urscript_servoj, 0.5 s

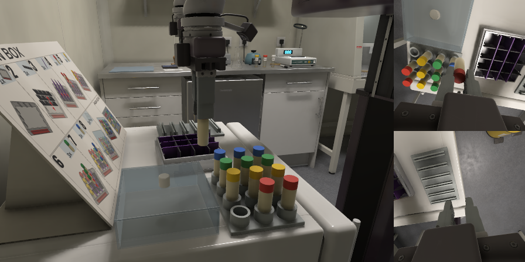R joints 3 35 37 86 0 22 -3, 451 -211 202, 0 0 -100, 1 -100 0, 22. L joints -4 54 20 85 -2 21 8, 478 164 152, -1 2 -100, 4 -100 -2, 21. Torso joints 885. Base. Camera 577 602 276, -18 -92 -34, -98 20 0
servoj([0.0537, 0.6139, 0.6452, 1.4946, -0.0074, 0.3823, -0.0522]) # right
rq_move(194) # right
servoj([-0.0676, 0.9492, 0.3571, 1.4803, -0.0419, 0.3615, 0.1440]) # left
rq_move(199) # left
set_torso([0.885])
set_base([0.000, 0.000, 0.0000])

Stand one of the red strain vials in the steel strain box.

servoj([0.0533, 0.6132, 0.6456, 1.4954, -0.0063, 0.3819, -0.0529]) # right
servoj([-0.2817, 1.0546, 0.2871, 1.3170, -0.0084, 0.4888, 0.3509]) # left
rq_move(210) # left
set_base([0.000, 0.000, 0.0001])
